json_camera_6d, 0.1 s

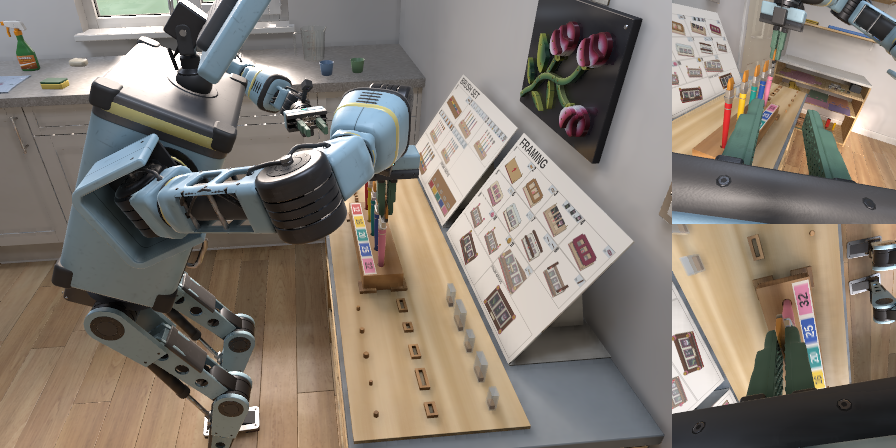R 97 -32 958, 2 83 55, -100 6 -5, 5. L -51 -240 1260, 33 48 -81, -94 20 -26, 36. Base. Camera 1559, -2 -83 -55
{"right": {"position": [0.097, -0.032, 0.958], "rotation": [0.078, 0.551, -0.831, -0.997, 0.061, -0.053], "gripper": 0.005}, "left": {"position": [-0.051, -0.240, 1.260], "rotation": [-0.031, -0.853, -0.521, -0.944, 0.196, -0.265], "gripper": 0.036}, "base": [0.000, 0.000, 0.000]}

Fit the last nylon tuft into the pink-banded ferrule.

{"right": {"position": [0.094, -0.041, 0.971], "rotation": [0.078, 0.554, -0.829, -0.997, 0.062, -0.053], "gripper": 0.000}, "left": {"position": [-0.051, -0.240, 1.259], "rotation": [-0.031, -0.853, -0.521, -0.944, 0.196, -0.265], "gripper": 0.036}, "base": [0.000, 0.000, 0.000]}
